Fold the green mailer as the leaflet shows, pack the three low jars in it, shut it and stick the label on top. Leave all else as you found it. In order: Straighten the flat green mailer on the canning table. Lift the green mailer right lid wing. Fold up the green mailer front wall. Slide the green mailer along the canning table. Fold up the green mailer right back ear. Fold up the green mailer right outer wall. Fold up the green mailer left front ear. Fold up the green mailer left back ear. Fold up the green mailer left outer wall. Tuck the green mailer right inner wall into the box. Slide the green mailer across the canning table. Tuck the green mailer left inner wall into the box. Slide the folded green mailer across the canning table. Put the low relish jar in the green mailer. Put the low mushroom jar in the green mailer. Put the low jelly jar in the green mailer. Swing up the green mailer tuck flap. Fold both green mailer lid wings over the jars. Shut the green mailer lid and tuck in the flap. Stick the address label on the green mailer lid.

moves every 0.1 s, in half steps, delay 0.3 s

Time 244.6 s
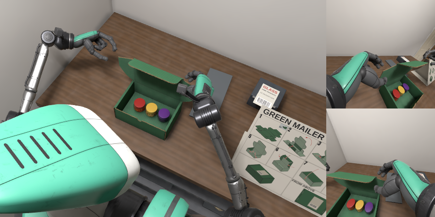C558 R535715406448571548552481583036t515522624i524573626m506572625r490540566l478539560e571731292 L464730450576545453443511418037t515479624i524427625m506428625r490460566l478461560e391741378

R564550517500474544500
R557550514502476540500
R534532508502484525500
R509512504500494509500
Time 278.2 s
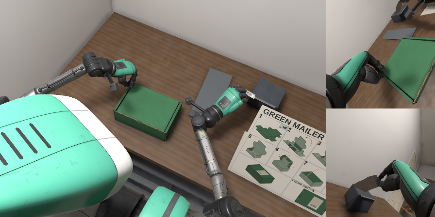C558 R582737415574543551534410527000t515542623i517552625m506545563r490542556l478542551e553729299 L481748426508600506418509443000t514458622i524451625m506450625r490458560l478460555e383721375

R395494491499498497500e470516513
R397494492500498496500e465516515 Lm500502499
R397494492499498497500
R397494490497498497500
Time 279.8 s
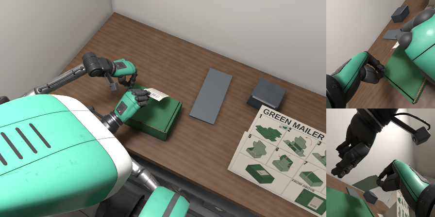C558 R498733406575539553525408531000t515542623i517552625m506545563r490542556l478542551e517738312 L481748426508600506418509443000t514457622i524451625m506450625r490458560l478460555e383721375

R498516499e503498503
R498536499e505494509
R501546498e506492511 Lm500501500
R501548498e505492513
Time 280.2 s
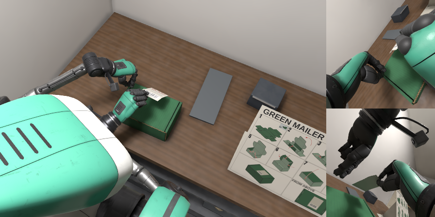C558 R498733407576539553525408532000t515542623i517552625m506545563r490542556l478542551e517738313 L481748426508600506418509443000t514457622i524451625m506450625r490458560l478460555e383721375

R498544495e499496506 Lm500501499
R495538491e492502499
R493536490
R496534489
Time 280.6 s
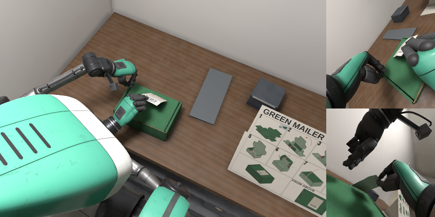C558 R497743406576538553524408532000t515542623i517552625m506545563r490542556l478542551e518736315 L481748426508600506418509443000t514457622i524451625m506449626r490458560l478460555e383721375

R496528489
R495524491
R495522491
R495518491t503508497r500501500
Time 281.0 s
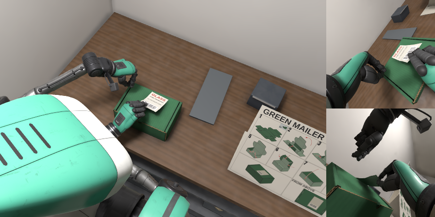C558 R496750404576538553524408532000t515542623i517552625m506545563r490542556l478542551e516737313 L481748426508600506418509443000t514457622i524451625m506449625r490458560l478460555e383721375

R498512495
R499504497
hold
hold
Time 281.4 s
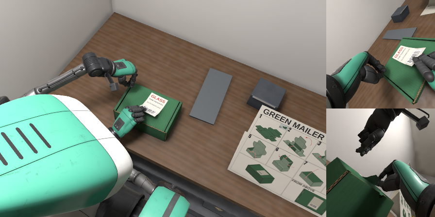C558 R496755403576538553524408532000t515542623i517552625m506545563r490543556l478542551e514738312 L481748426508600506418509443000t514457622i524451625m506449625r490458560l478460555e383721375

R499500493499496497500 L544502484
R499500488498492495500 L588506469
R500500491497494497500 L607508462
L599510463500500500500
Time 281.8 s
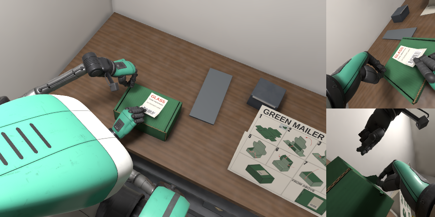C558 R495755403576538553524408532000t516542623i517552625m506545563r490543556l478542551e515738312 L482748426507600506418509443000t514457622i524451625m506449625r490458560l478460555e386722376

L573516473
L545522483
L521526492
L509530495
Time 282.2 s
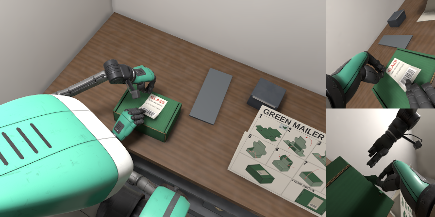C558 R495755401574537555521408534000t516542623i517552625m506545563r490543556l478542551e517739311 L501750420507600505418509443000t514457622i524451625m506449625r490458560l478460555e400726377

L503526499
L500522500
L498520499
L498518499
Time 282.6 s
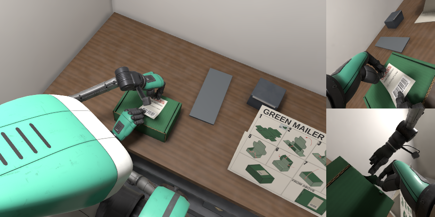C558 R495755401575537555521408534000t516541623i517552625m506545563r490543556l478542551e517739311 L508757417508600505418509444000t514457622i524451625m506449625r490458560l478460555e405729376

L500516500
L500516500
L500512500
hold
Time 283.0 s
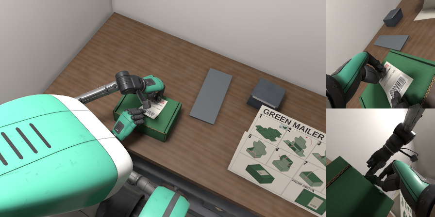C558 R495755401575537555521408534000t516541623i517552625m506545563r490543556l478542551e517739311 L508761417508600506418510444000t514457622i524451625m506449625r490458560l478460555e405730374

hold
L498512499
L498514499
L498516499
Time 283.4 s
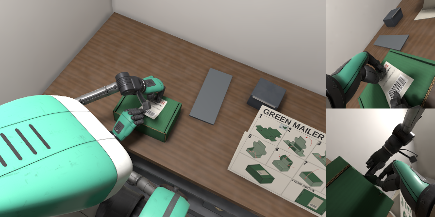C558 R495755401575537555521408534000t516541623i517552625m506545563r490543556l478542551e517739311 L508761417508599506418510444000t514458622i524451625m506450624r490458560l478460555e405730374

Lt499500500
hold
L497518501t499500499
Lt501489496i498506498m499505498
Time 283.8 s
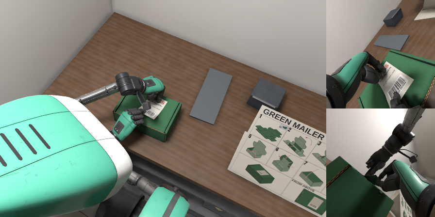C558 R495755401575537555521408534000t516541623i517552625m506545563r490543556l478542551e517739311 L508761417509599506418511444000t514458622i524451625m506450624r490458560l478460555e405730374

Lt503478490i496510495m499510495
Lt504474488i496513494m499512493r500500498l500499498
Lr500499497l501499498
Li498513493l501499498
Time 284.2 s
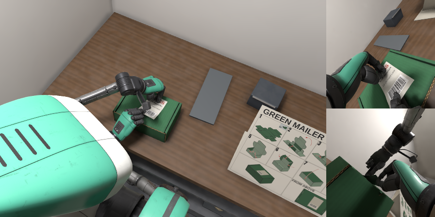C558 R495755401575537555521408534000t516541623i517552625m506545563r490543556l478542551e517739311 L508761418509599506418511444000t514456621i524452625m505451624r490458560l478460555e405730374

Rt500505499i501494498 L497518503t505476489m498512493r499499498l500499498
R500496500t500501500i500499500 Li500516492
R500494500t500499500i500501500 Lt502481490i496510495m497510494r499499498l500499498
R501494503497500503500t500498500i500502500 Lt501489494i497505498m497505497r500499498l500499498
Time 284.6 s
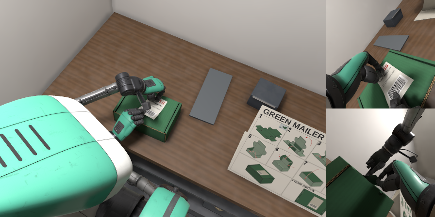C558 R495755401575537555521408534000t516541623i517552625m506545563r490543556l478542551e517739311 L508761418509599506418511444000t515454621i523451625m508452624r490457557l479459552e405730374

R503494503490500507500t500498500i500502500 Lt500498498i499501500m497501500r500499498
R503494503483500514500t500497500i499503500 Lt500505501i499498502m498498502r500499498
R505496504477500518500t500497500i499503500 Lt501505501r500501501l501501502
R504496506473500521500t500497499 Li500498501r500502503l501502503
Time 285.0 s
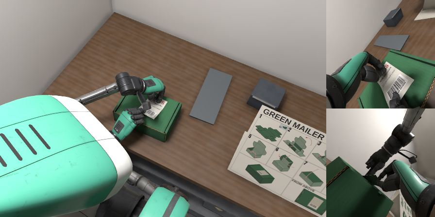C558 R495754401574540554522409536000t516539624i517553625m506545563r490543556l478542551e518739311 L508761418509599506418511444000t515452621i525453624m505451624r490456555l478457550e405730374

R505496509471500522500i500502500e508500501 Lt501503500r500502504l501502504
R505496509470500524500e505498502 Li501498501r500501503
R506496507471500522500t500499500e501500503 Lr500500502
R504496506473500521500e497500503 Lm500497502r500500502l500500501
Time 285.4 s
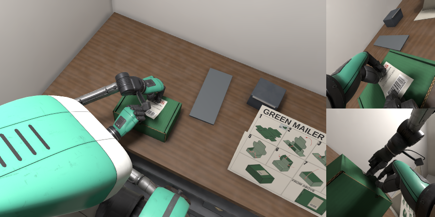C558 R496754401568555547532419549000t517536624i516556625m506545563r490543556l478542551e519739309 L508761417509599506418511444000t515456621i524452625m504451624r490457556l478458551e405730374

R503498503477500518500 Lt500502501
R500500500484500512500t499500500
R495500496490502507500 Li501497501
R491500491
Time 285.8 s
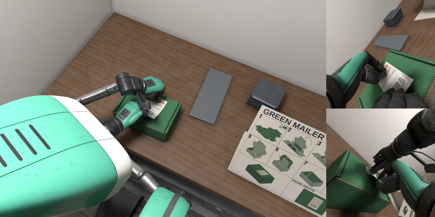C558 R496754402556576532545440566001t517535623i516557625m506545563r490543556l478542551e519739310 L508761418509599506418511444000t515457620i524452625m505452624r490458560l478460554e405730374

R485498485499500502500 Lt500502500
R484498478t499499501i499502500m500500502r500499502l500499501
R491498472500498500500t499499501m500498507r500500504l501498505
R498498464500496500500t499499501i499503500m500499504r500498506l500499503 Li501497501
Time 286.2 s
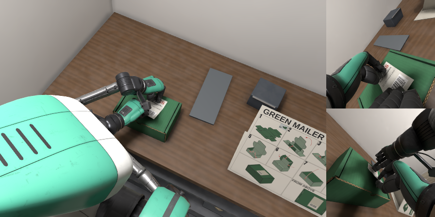C558 R495754400553581526548446569001t516536623i516557625m506545563r490543556l478542551e518740309 L508761418509599506418511444000t515457621i524452625m505452624r490458560l478459554e405730374

R520494454500492500500t500499501m500499506r500499503l501499505
R549490443500486500500t500499500m500500505r500500502l500499504e577504444
R570490435500482500500t500499500m500500505r500500502e602496427
R581488431500480500500e610484415
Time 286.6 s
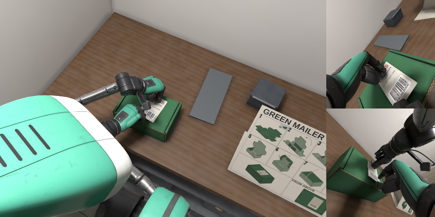C558 R493754394552581527547446570002t515534624i516559625m506544568r490542560l478540555e519741306 L508761417509599506418511444000t515457620i524452625m505452624r490458560l478459554e405730374

R583486430500478500500m500500502r500500502l501500501e612468405
R582486429500478500500r500500502l501500501e610448400 L497520501
R564488445498484499500 L497518501
R533494475r500499501
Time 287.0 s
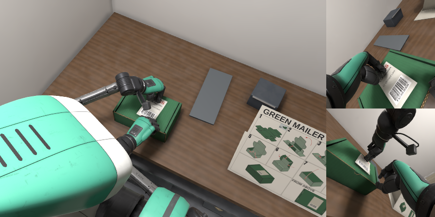C558 R508751379547581535536446576004t515533624i516560625m506544573r490541563l478539559e545738286 L508761417509599506418511444000t515457620i524452625m505452624r490458560l478459554e405730374

Rr500499501
R500502504500500500500
hold
hold
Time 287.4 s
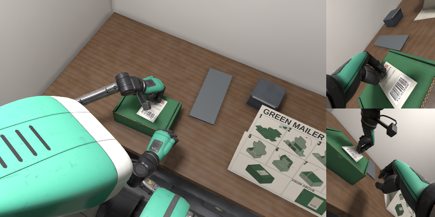C558 R519749370544581539528446579004t515533624i516560625m506544574r490541565l479539559e556731276 L508761417509599507418511444000t515457620i524452625m505452624r490458560l478459554e405730374

L499518502
L501516507497498503500
L504514511
L507514514
